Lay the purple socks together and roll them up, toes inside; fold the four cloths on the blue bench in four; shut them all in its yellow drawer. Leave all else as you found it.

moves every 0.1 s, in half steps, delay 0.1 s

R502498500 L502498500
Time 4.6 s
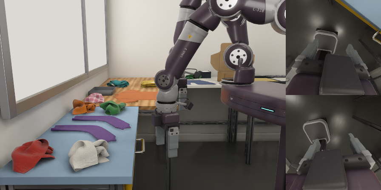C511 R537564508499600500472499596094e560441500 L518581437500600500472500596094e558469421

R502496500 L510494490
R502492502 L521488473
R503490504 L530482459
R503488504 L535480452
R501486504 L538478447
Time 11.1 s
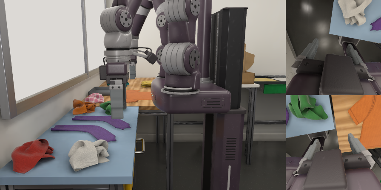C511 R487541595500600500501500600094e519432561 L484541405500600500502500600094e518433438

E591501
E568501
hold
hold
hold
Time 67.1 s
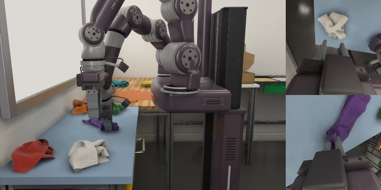C511 R464580490503591542506458591012e488470495 L464548425500600500502500600043e505437441

R502500502500500500496
hold
R500500502500500500496
R500498500
R500496494494506500500
R498494488486510502500
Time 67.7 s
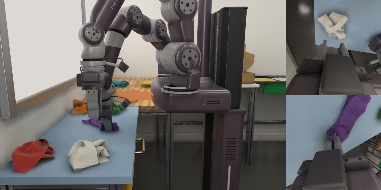C511 R464580490503591541506459591011e488470495 L464548425500600500502500600043e505437441

R494490484480514502500
R492486478474518504500
R490488474472518504500
R486492472472518506500
R482494470472516506500
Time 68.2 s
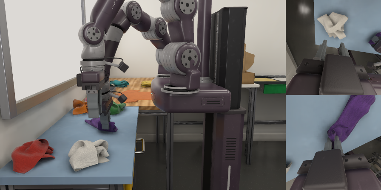C511 R462578484504598521521479596011e487465501 L464548425500600500502500600043e505437441

R482496470472516506500
R486496476476512506500
R490496484484508506500
R494496494490504504500
hold
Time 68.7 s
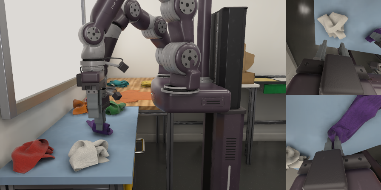C511 R457577477500600501532499595011e486462504 L464548425500600500502500600043e505437441

hold
hold
R502492502494498502500
R502484504484492504500
R504478506478488504500
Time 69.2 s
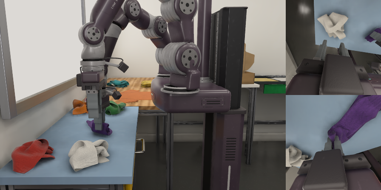C511 R457576477499600497530504595011e487460506 L464548425500600500502500600043e505437441

R504474508474486504500
R502476510472484504500
R500478512474482504500
R500484516474480502500
R500490518474480500500
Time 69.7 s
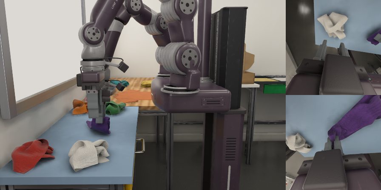C511 R457570480497596473516527595011e489456517 L464548425500600500502500600043e505437441

R498492518474478502500
R500492518474478502500
R500492518476478500500
R500494520476478500500
R498498520476478500500
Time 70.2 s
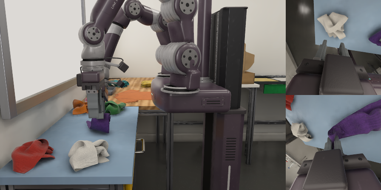C511 R456568485504587452497548587011e488460528 L464548425500600500502500600043e505437441

R498502520476476498500
R496510522478476496500
R496514524478476494500
R496514524478476494500
R496514524480478494500e452540523 Le500502500
